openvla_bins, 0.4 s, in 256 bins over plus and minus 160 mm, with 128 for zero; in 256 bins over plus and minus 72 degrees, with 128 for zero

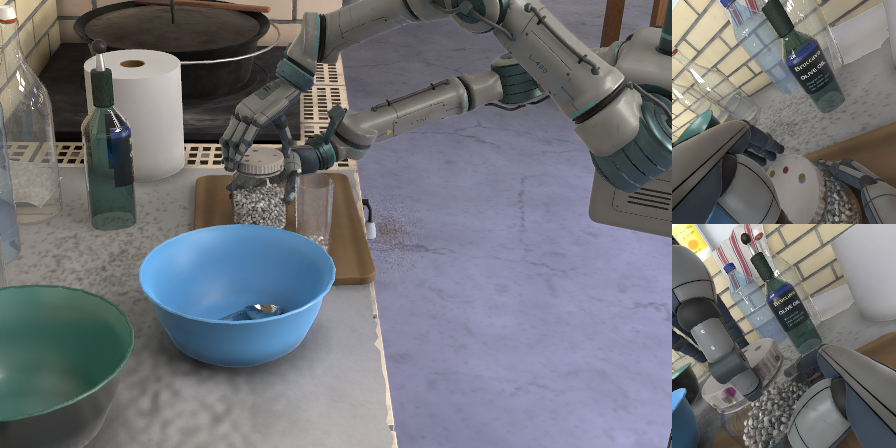R -128 -53 1665, -29 70 -65, -95 -16 25, 85, tips 16 -2 123, 21 100 120, 4 97 123, -13 96 119, -28 93 102. L -133 -114 1628, -3 89 45, 89 -18 41, 90, tips 15 5 122, 21 -99 121, 4 -100 123, -12 -101 120, -28 -98 101. Camera 792, 3 -89 -46

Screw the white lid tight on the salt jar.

128 128 128 128 128 128 193 128 128 128 128 128 128 128 128 128 128 128 128 128 128 128 128 127 128 128 101 114 246 128 128 128 128 128 128 128 128 128 128 128 128 128 128 128
